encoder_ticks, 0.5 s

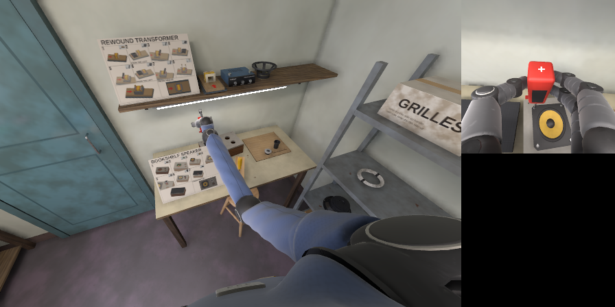R joints 33 -1 -7 76 9 -51 87, 1138 -172 1084, 85 -2 -53, 0 -100 3, 35, tips 0 -27 175, 15 30 178, -15 30 178. Torso joints 934. Base. Head -20 44. Camera 136 -32 1753, 67 -24 -70, -34 -94 0
2429,2032,1966,2914,2149,1464,3042,35,0,-27,175,15,30,178,-15,30,178,934,0,0,2048,1822,2554

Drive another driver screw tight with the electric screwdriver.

2428,2031,1967,2909,2148,1470,3042,20,0,5,161,15,1,167,-15,2,168,934,0,0,2048,1823,2554
